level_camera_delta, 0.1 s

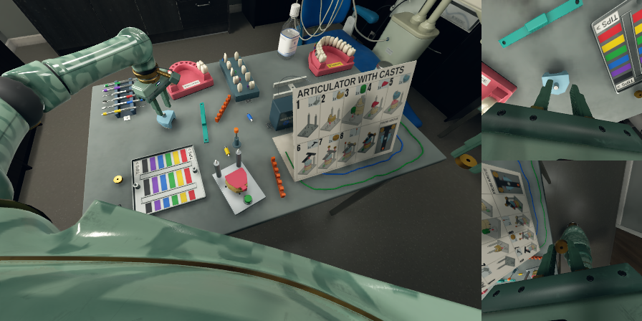R 390 282 167, 0 100 0, 42 0 -91, 23. L -268 492 495, -1 100 -2, -44 -2 -90, 34. Base. Head 15 60. Camera 592, 0 87 50, 100 0 0

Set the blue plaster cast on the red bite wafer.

R500500500500500500492 L485513515501496500500 B500500500 E500500
